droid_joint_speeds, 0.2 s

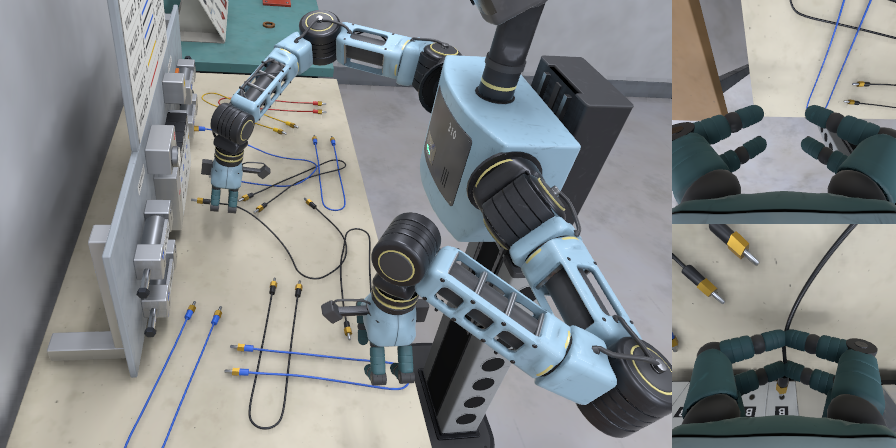R joints 93 36 -110 91 86 -67 -34, 529 -160 40, 12 0 -99, 1 100 0, 0, tips 19 -4 109, 19 6 109, -19 5 109, -19 -5 109. L joints 129 106 -112 137 -85 108 -55, 295 368 190, 0 0 -100, 0 -100 0, 36, tips 19 26 111, 19 -26 110, -19 -26 110, -19 26 110. Torso joints 685. Base. Camera 486 816 842, -17 -74 -65, -99 13 11

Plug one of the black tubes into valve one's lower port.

[-0.06, -0.11, 0.06, -0.32, 0.26, -0.13, -0.42, 1.00, 0.000, 0.000, 0.000, 0.000, 0.000, 0.000, 0.000, 0.000, 0.000, 0.000, 0.000, 0.000, 0.00, 0.00, 0.00, 0.00, 0.00, 0.00, 0.00, 0.68, 0.000, 0.000, 0.000, 0.000, 0.000, 0.000, 0.000, 0.000, 0.000, 0.000, 0.000, 0.000, 0.000, 0.000, 0.000, 0.00]
